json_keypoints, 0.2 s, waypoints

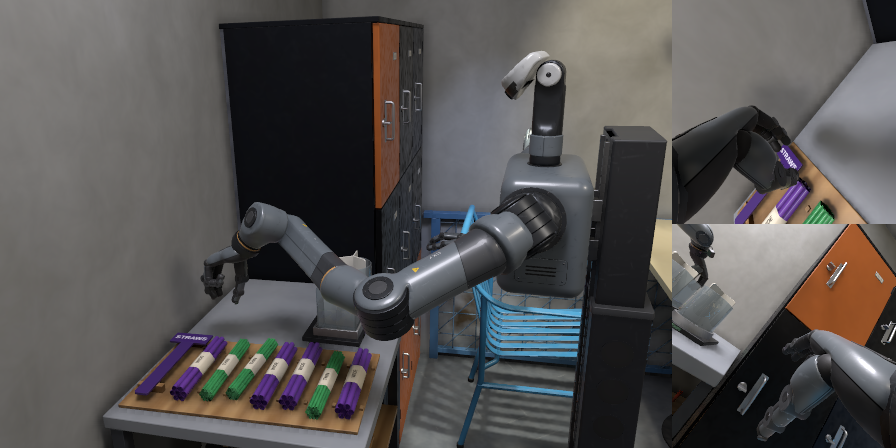R 292 -271 62, 78 1 -62, 62 0 78, 96, tips 17 -13 122, 29 106 123, 6 107 125, -18 107 121. L 713 210 128, 10 9 -99, -98 17 -8, 36, tips 16 -20 123, 26 -73 125, 6 -73 124, -13 -40 66. Base. Camera 74 1252 663, 32 -90 -30, -95 -32 -4
{"right": {"points": [197.7, -272.9, 136.3, 255.9, -271.4, 16.5, 327.8, -271.2, 107.5], "thumb": [16.9, -12.7, 121.9], "index": [29.1, 106.0, 123.5], "middle": [5.6, 107.0, 124.6], "ring": [-18.0, 106.8, 121.1]}, "left": {"points": [701.8, 199.1, 247.0, 685.8, 215.1, 125.8, 741.2, 205.5, 130.3], "thumb": [16.3, -20.4, 123.4], "index": [25.9, -73.3, 124.9], "middle": [5.6, -73.2, 124.2], "ring": [-13.1, -40.4, 66.3]}, "base": [0.0, 0.0, 0.000]}

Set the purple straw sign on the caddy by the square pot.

{"right": {"points": [197.7, -273.0, 136.3, 255.9, -271.4, 16.4, 327.8, -271.2, 107.4], "thumb": [16.8, -12.7, 121.9]}, "left": {"points": [738.5, 238.7, 227.4, 717.9, 247.8, 106.1, 774.4, 245.7, 109.6], "thumb": [16.4, -20.1, 123.4], "index": [26.0, -73.4, 124.8], "ring": [-13.3, -40.3, 66.0]}, "base": [-0.1, 0.0, 0.000]}
